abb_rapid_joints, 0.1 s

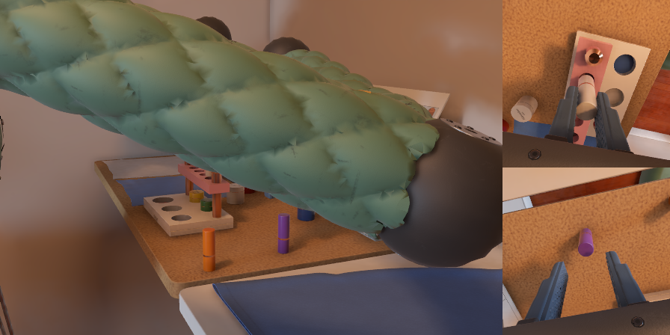R joints 65 34 -75 120 -108 101 -9, 611 -27 113, 0 0 -100, -100 -2 0, 42. L joints 62 51 -68 134 77 -101 -11, 546 171 151, 0 0 -100, -100 -2 0, 19. Torso joints 682. Base. Camera 203 -849 354, 38 90 -22, 92 -39 0
T_ROB_R: MoveAbsJ [65.0,33.6,-74.6,120.4,-107.9,100.8,-8.9], vmax, fine, tool0;
T_ROB_R: g_MoveTo 42.4;
T_ROB_L: MoveAbsJ [61.8,51.2,-67.6,134.0,76.7,-101.4,-11.2], vmax, fine, tool0;
T_ROB_L: g_MoveTo 19.0;
Set_torso [682.2];
Set_base [0.0,0.0,0.0];

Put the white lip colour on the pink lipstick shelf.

T_ROB_L: MoveAbsJ [61.0,51.4,-68.0,133.9,75.6,-100.8,-11.5], vmax, fine, tool0;
T_ROB_L: g_MoveTo 14.3;
Set_base [0.1,-0.1,0.0];
